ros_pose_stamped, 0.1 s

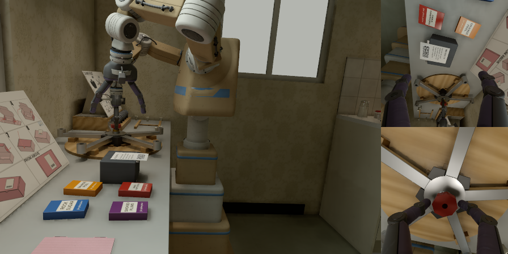R 392 -45 880, 0 0 -100, 26 -97 0, 53, tips 0 -35 146, 0 34 147. L 289 393 1018, 9 -30 -95, 96 28 0, 126, tips 0 75 146, 0 -74 147. Base. Camera 131 1176 1125, -8 -98 -19, -100 7 6
right_pose: {position: {x: 0.3916, y: -0.0451, z: 0.8796}, orientation: {x: 0.992, y: 0.129, z: 0.001, w: 0.000}}
right_gripper: {position: 0.0526}
right_thumb: {thumb_x: 0.0000, thumb_y: -0.0350, thumb_z: 0.1463}
right_index: {index_x: 0.0000, index_y: 0.0342, index_z: 0.1469}
left_pose: {position: {x: 0.2893, y: 0.3934, z: 1.0183}, orientation: {x: 0.593, y: 0.789, z: -0.095, w: 0.127}}
left_gripper: {position: 0.1261}
left_thumb: {thumb_x: 0.0000, thumb_y: 0.0746, thumb_z: 0.1460}
left_index: {index_x: 0.0000, index_y: -0.0741, index_z: 0.1465}
base: {forward: 0.0000, left: 0.0000, turn_left: 0.000}

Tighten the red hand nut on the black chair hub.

right_pose: {position: {x: 0.3917, y: -0.0458, z: 0.8793}, orientation: {x: 0.927, y: 0.375, z: -0.001, w: 0.000}}
right_gripper: {position: 0.0528}
right_index: {index_x: 0.0000, index_y: 0.0341, index_z: 0.1470}
left_pose: {position: {x: 0.2895, y: 0.3931, z: 1.0181}, orientation: {x: 0.593, y: 0.789, z: -0.094, w: 0.126}}
base: {forward: 0.0001, left: -0.0001, turn_left: 0.000}
